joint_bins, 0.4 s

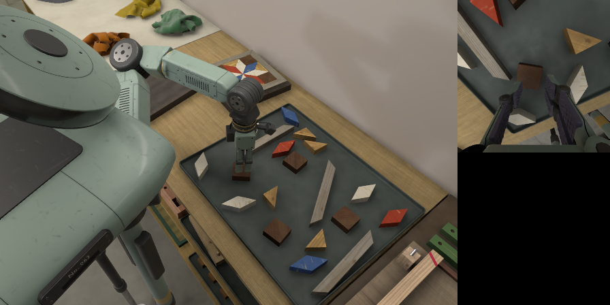R joints -46 110 68 133 60 92 -40, 500 -142 85, 0 1 -100, -78 -62 0, 40. Torso joints 610. Base. Camera -65 -473 882, 54 36 -76, 55 -83 -1

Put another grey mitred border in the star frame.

199 126 142 103 141 132 51 84 128 128 128 128
